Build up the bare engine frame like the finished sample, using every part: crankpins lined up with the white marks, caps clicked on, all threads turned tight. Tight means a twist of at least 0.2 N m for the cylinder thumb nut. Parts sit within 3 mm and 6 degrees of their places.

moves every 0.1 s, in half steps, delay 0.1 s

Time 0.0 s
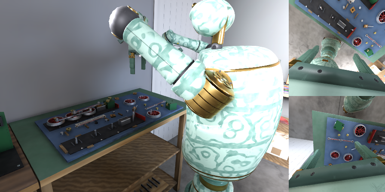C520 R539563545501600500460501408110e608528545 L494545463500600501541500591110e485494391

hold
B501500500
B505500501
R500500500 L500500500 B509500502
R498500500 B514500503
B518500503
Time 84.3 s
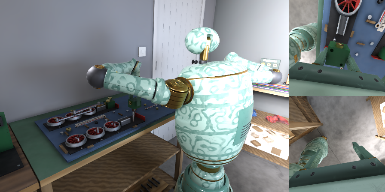C520 R656599571500600502588499548098e696562512 L486599490501600501431500573054e454543425

L500506498
hold
hold
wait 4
L500494500500498502500
L500498500
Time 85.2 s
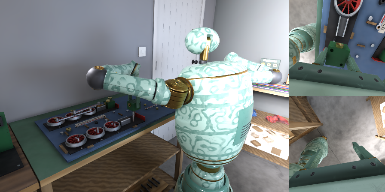C520 R656599571500600502588499548098e696562512 L486601489501600501431500573054e454544424

L500504500500498502500
L500506500
L500504500
L502502500
L502504500
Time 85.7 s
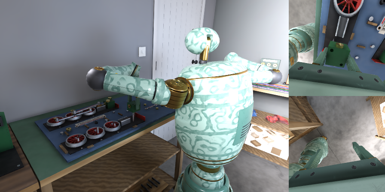C520 R656599571500600502588499548098e696562512 L485604490500600501430499572054e453545424

L501504498
L500504498
L500504500
L502506500
L502504500
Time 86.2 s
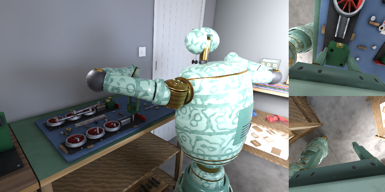C520 R656599571500600502588499548098e696562512 L485607490500600501430499572054e453547424

L501504498
L501504498
L502504500
L500504500
L500504500
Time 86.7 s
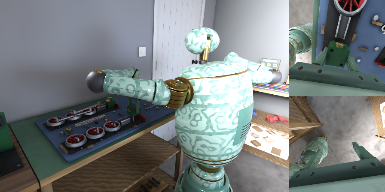C520 R656599571500600502588499548098e696562512 L485610490499600501430499572054e453549425

L502504500
L502504500
L502504500
L501504498
L501504498
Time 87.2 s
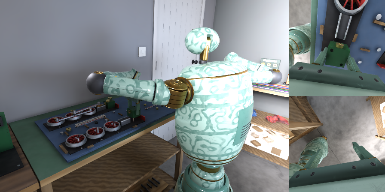C520 R656599571500600502588499548098e696562512 L485613490499600501430499572054e453550425

L502504500
L500504500
L500504500
L501504498
L501506498
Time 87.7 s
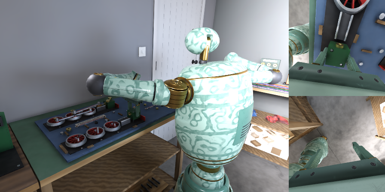C520 R656599571500600502588499548098e696562512 L485616490500600501430499572054e452552425

L502504500
L500504500
L500504500
L502502500
hold
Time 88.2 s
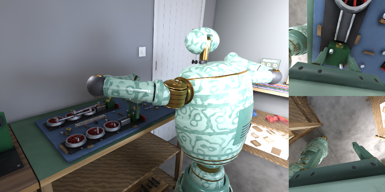C520 R656599571500600502588499548098e696562512 L485619490500600501430499572054e452553425

hold
hold
L500500498500500500511
hold
L500498498
hold
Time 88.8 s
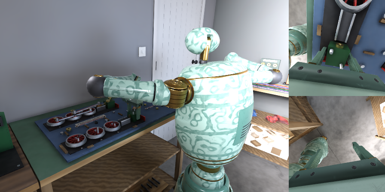C520 R656599571500600502588499548098e696562512 L485619490499600501430499572065e452553425

hold
L502500500
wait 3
L500486500
L500468500
L500440500
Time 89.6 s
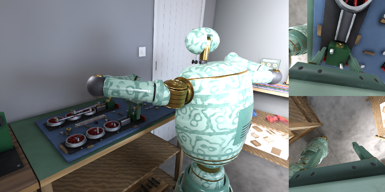C520 R656599571500600502588499548098e696562512 L485618490499600501430499572065e452553425

L500422498500498500477
L493428496500492500500
L484448492500480500500
L466470486500460500500
L448488480500440500500
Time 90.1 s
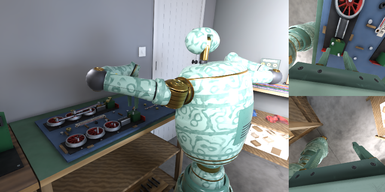C520 R656599571500600502588499548098e696562512 L484602489499600501425499567042e453545422

L432498473500420500500
L421500470500406500500
L414500467500400500500
L411500466500398500500
L410500466500396500500
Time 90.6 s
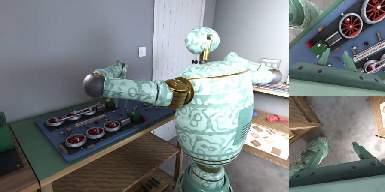C520 R656599571500600502588499548098e696562512 L465600482500600501400500499042e454549409

L411500466498396500500
L410500466499396502500e506504474
L411500466499398502500
L410498466500396502500
L410500466500396500500
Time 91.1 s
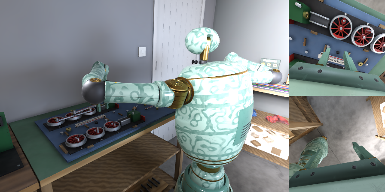C520 R656599571500600502588499548098e696562512 L442600473500600501443501418042e456552401

L412500468500398500500
L412500468499398502500
L412502468499398502500
L412508468500398502500
L419524470500408502500
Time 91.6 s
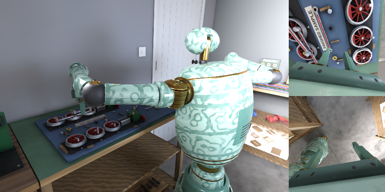C520 R656599571500600502588499548098e696562512 L418600464500600501535501406042e455554401

L430540474498420500500
L449552484498440500500
L465556490500460502500
L483544496500482502500
L495528497500494502500
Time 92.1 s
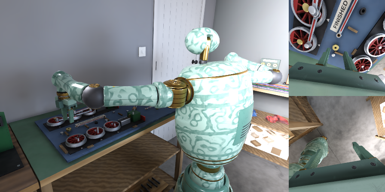C520 R656599571500600502588499548098e696562512 L402611458500600501585500447042e454559406

L500510502
L500502502
hold
hold
hold
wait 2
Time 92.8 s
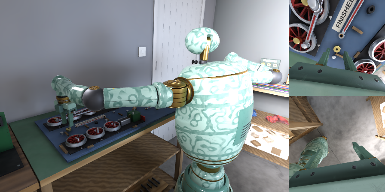C520 R656599571500600502588499548098e696562512 L401615458499600501586501449042e454560407

L500506498
L500514498
L501526498
L502534500
L500530500
L498522500
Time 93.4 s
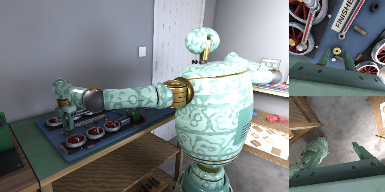C520 R656599571500600502588499548098e696562512 L401620457500600501586501449042e454562406

hold
hold
hold
hold
L501500498500500500460
L501500498500500500460
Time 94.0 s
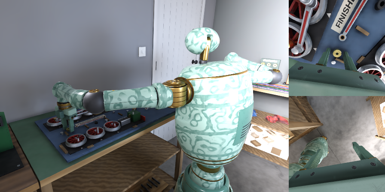C520 R656599571500600502588499548098e696562512 L401623458499600501586501449042e454564407

L502500500500500500463
hold
hold
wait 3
L500484500
L502466500
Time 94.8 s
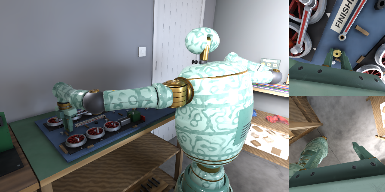C520 R656599571500600502588499548098e696562512 L401623457500600501586501449023e454564407

L509438502500498500500e499468496
L520416505500494500500
L546412512500490500500
L573424521498484499500
L602452531498478499500
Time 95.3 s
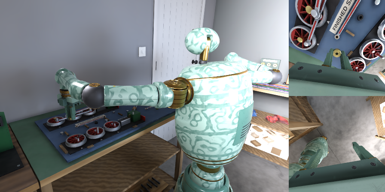C520 R656599571500600502588499548098e696562512 L408605459499600501589502454023e455557404

L622476538500474498500
L633492540501472498500
L637498541501470498500
L640500542500470498500
L640500544499470496500
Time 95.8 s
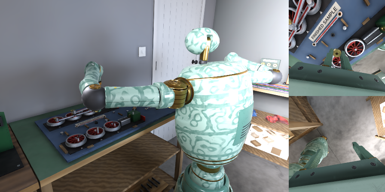C520 R656599571500600502588499548098e696562512 L440600469498600501597502477023e456556398

L640500544501470496500
L638502543501472498500e487504557
L626500537500474498500e487502565
L609500533500476498500
L582506525500482498500e492524560
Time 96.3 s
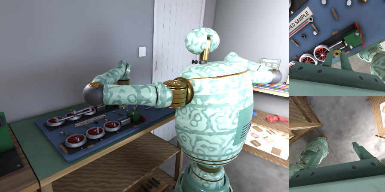C520 R656599571500600502588499548098e696562512 L474600480498600500600502502023e453557410

L556512517501488498500e498552552
L529518509e501552531
L511520503e500532510
L504512499
hold
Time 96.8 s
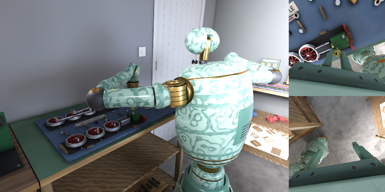C520 R656599571500600502588499548098e696562512 L485604484500600501600500510023e452566421

hold
hold
L500500500
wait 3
L502502500
L501506498
L501508498
L501508496
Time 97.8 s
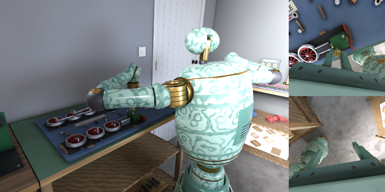C520 R656599571500600502588499548098e696562512 L485605483500600501600500510023e452567420

L500508498
L500508500
L500508500e502514501
L502508500
L500508500
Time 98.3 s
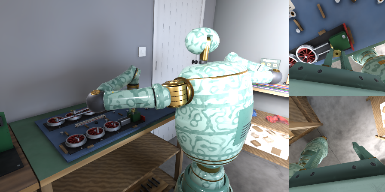C520 R656599571500600502588499548098e696562512 L485607483500600501600500510023e452569420

L500508500
L500508500
L500506500
L500504500
hold
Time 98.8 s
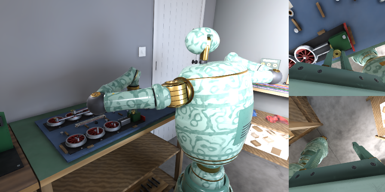C520 R656599571500600502588499548098e696562512 L485609483500600501600500510023e453570420

hold
L500504500500546500500
L500504500500592500500
L500504500500612500500
L500504500500614500500
L500504500500616500500
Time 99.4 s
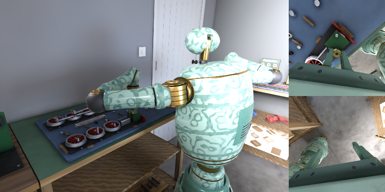C520 R656599571500600502588499548098e696562512 L485609483500600501591501459023e452567419

L500504500500616500500
L502504500500614500500
L502504500500614500500
L502504500500614500500
L502504500500614500500
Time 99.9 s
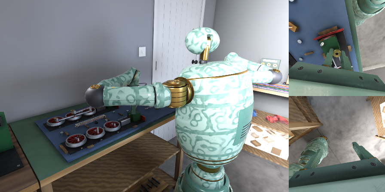C520 R656599571500600502588499548098e696562512 L485609483499600501511501401023e452562418

L502504500500616500500
L502504500500616500500
L501504498500614500500
L501504498500616500500
L501504498498616500500
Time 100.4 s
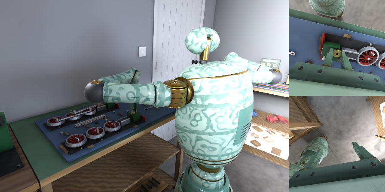C520 R656599571500600502588499548098e696562512 L485609483499600501420500440023e452557418

L501504498498614500500
L501504498500616500500
L500504498500614500500
L500504498500616500500e502480500
L500504498500616500500
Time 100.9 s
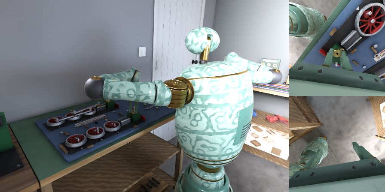C520 R656599571500600502588499548098e696562512 L485609483500600501408499538023e453553417

L500504498500614500500
L500504498500614500500
L500504498500614500500
L500504498500614500500
L500504498500614500500
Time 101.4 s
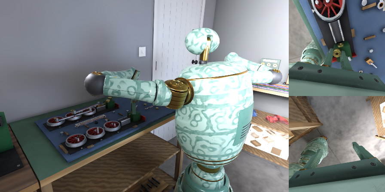C520 R656599571500600502588499548098e696562512 L485609483500600501487499599023e453549417

L500504498500616500500e505478503
L500504498500614500500
L500504500500614500500
L500504500500614500500
L500504500500606500500
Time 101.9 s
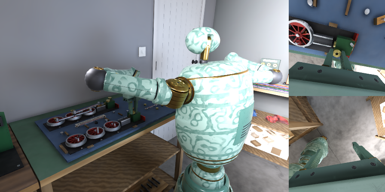C520 R656599571500600502588499548098e696562512 L485609483500600501579500561023e454544418

L500504500500568500500
hold
hold
hold
L500500500
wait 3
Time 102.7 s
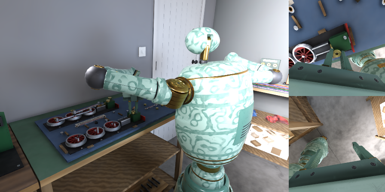C520 R656599571500600502588499548098e696562512 L485609483500600501599500515023e454542418

L500500500500500500512
hold
hold
hold
L500500500500482500500
L500502500500440500500
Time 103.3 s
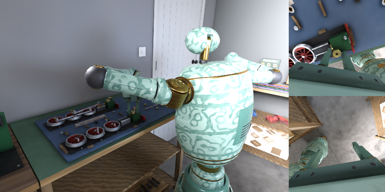C520 R656599571500600502588499548098e696562512 L485609483500600501599500515035e454542418

L500502500500406500500
L501502498500390500500
L501500498500386500500
L500500500500386500500
L500500500500386500500
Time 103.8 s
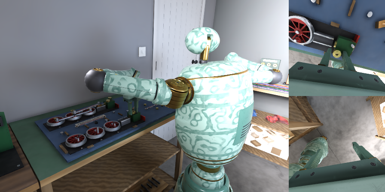C520 R656599571500600502588499548098e696562512 L485610483500600501558500581035e454546418

L500500500500388500500
L500498500500386500500
L500498500500388500500
L500500500500388500500e498512499
L501500498500388500500
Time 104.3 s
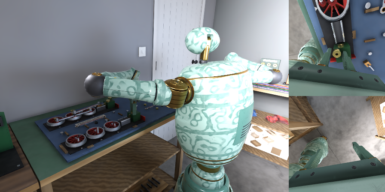C520 R656599571500600502588499548098e696562512 L485610483500600501459499591035e453550418

L502500500500386500500
L500500500500386500500
L500500500500388500500
L500500498498388500500
L500500500498386500500
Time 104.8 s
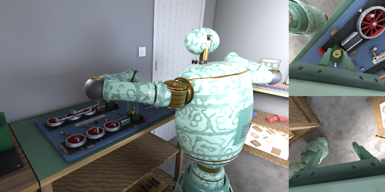C520 R656599571500600502588499548098e696562512 L485610483500600501401500512035e452554417

L502500500500386500500
L502500500500388502500
L500498500500388502500e500510500
L500498500500388500500
L500500500500388500500
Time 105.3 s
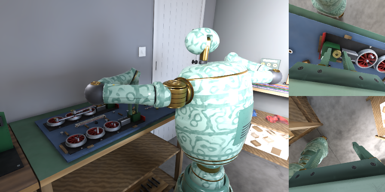C520 R656599571500600502588499548098e696562512 L485610483499600501440501420035e452559418

L500502498500386500500
L500500500500386500500
L500498500500386500500
L502500500500386500500
L501500498500388500500
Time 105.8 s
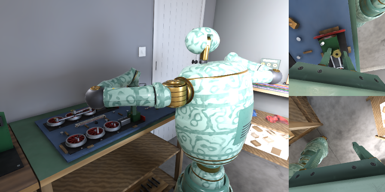C520 R656599571500600502588499548098e696562512 L485610483500600501538501408035e452564418

L500500498500386500500
L500500500500386500500
L500500500500388500500
L502500500500406500500
L502500500500448500500
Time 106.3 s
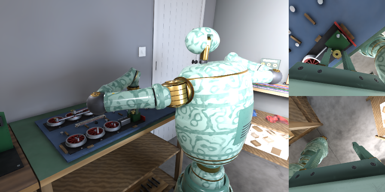C520 R656599571500600502588499548098e696562512 L485610483499600501599501486035e453571419

hold
hold
L500498500500500500465
hold
hold
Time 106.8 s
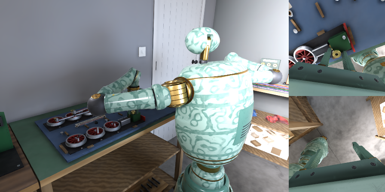C520 R656599571500600502588499548098e696562512 L485610483499600501600500510033e453572420

hold
L500500498500504500500
L500500498500538500500
L500500498500582500500
L500500498500606500500
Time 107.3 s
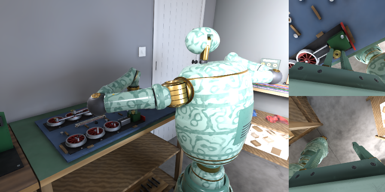C520 R656599571500600502588499548098e696562512 L485610483500600501600501490023e453572419

L500500498498612500500
L500500498498612500500
L500500498500614500500
L500500498500612500500
L500500498500612500500
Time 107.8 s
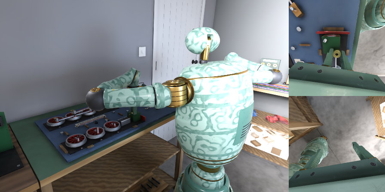C520 R656599571500600502588499548098e696562512 L485610483500600501544501410023e452566418

L500500498500614500500e499472496
L500500500500612500500
L500500500500612500500
L500500500500614500500
L500500500500614500500
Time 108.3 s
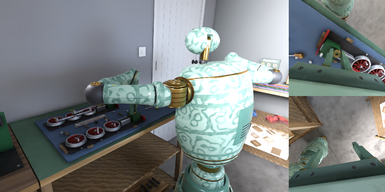C520 R656599571500600502588499548098e696562512 L485610483500600501445501417023e452559418

L500500500500614500500
L500500500500614500500
L500500500500612500500
L500500500500612500500
L500500500500614500500
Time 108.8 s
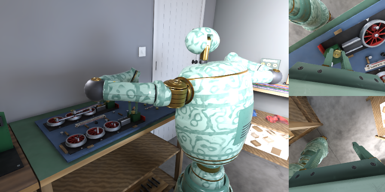C520 R656599571500600502588499548098e696562512 L485610483500600501400500505023e452555418

L500500500500614500500
L500500500500614500500e502478500
L502500500500614500500
L502500500500612500500
L502500500500614500500
